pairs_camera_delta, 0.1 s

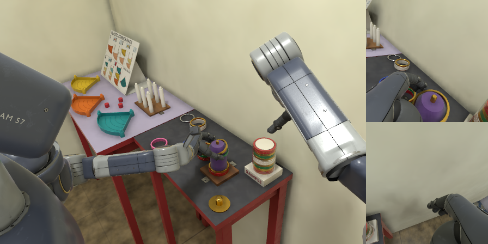R 260 26 628, -4 59 81, 98 17 -8, 96, tips 15 -12 123, 21 106 124, 4 106 125, -13 107 122, -28 104 102. L 115 91 944, 84 33 44, 18 59 -78, 65, tips 15 -7 124, 24 -86 125, 6 -88 126, -10 -40 65, -21 -39 58. Base. Camera 718, -12 -83 -55

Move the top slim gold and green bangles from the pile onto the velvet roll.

R: position x=+0 y=+0 z=+0 | L: position x=+0 y=+2 z=+1 grip=-3 thumb thumb_x=+0 thumb_y=-2 thumb_z=+0 index index_x=+0 index_y=+1 index_z=+0 middle middle_x=+0 middle_y=+1 middle_z=+0 ring ring_x=+0 ring_y=+0 ring_z=+0 little little_x=+0 little_y=+0 little_z=+0 | base forward=+0 left=+0 turn_left=+0.0
